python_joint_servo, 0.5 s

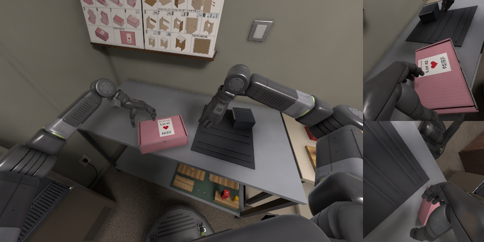R joints 79 57 -68 114 86 -86 -107, 468 -238 987, 71 -2 -70, -64 39 -66, 72, tips 15 4 124, 21 91 126, 4 91 126, -12 91 122, -28 92 108. L joints 70 27 -58 76 89 -78 -26, 531 75 937, -17 -2 -99, -35 94 4, 89, tips 15 3 124, 21 -97 125, 4 -103 125, -12 -100 121, -28 -96 106. Torso joints 290. Base. Head -12 44. Camera 94 -19 1381, 67 -15 -73, -21 -98 1
right.servo_j([1.380, 1.001, -1.185, 1.984, 1.506, -1.501, -1.869])
right.gripper.move(0.072)
right.move_thumb(0.015, 0.004, 0.124)
right.move_index(0.021, 0.091, 0.126)
right.move_middle(0.004, 0.091, 0.126)
right.move_ring(-0.012, 0.091, 0.122)
right.move_little(-0.028, 0.092, 0.108)
left.servo_j([1.217, 0.480, -1.006, 1.335, 1.547, -1.358, -0.454])
left.gripper.move(0.089)
left.move_thumb(0.015, 0.003, 0.124)
left.move_index(0.021, -0.097, 0.125)
left.move_middle(0.004, -0.103, 0.125)
left.move_ring(-0.012, -0.100, 0.121)
left.move_little(-0.028, -0.096, 0.106)
torso.move(0.290)
base.move(0.000, 0.000, 0.000)
head.move(-0.209, 0.777)

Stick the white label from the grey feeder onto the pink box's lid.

right.servo_j([1.395, 1.057, -1.157, 1.979, 1.552, -1.525, -1.924])
right.gripper.move(0.090)
right.move_thumb(0.015, -0.006, 0.124)
right.move_index(0.021, 0.099, 0.125)
right.move_middle(0.004, 0.099, 0.125)
right.move_ring(-0.012, 0.099, 0.122)
right.move_little(-0.028, 0.100, 0.105)
left.servo_j([1.099, 0.827, -0.875, 1.699, 1.576, -1.238, -0.123])
left.gripper.move(0.090)
left.move_thumb(0.015, 0.005, 0.124)
left.move_index(0.021, -0.098, 0.125)
left.move_middle(0.004, -0.100, 0.125)
left.move_ring(-0.013, -0.100, 0.122)
left.move_little(-0.028, -0.100, 0.105)
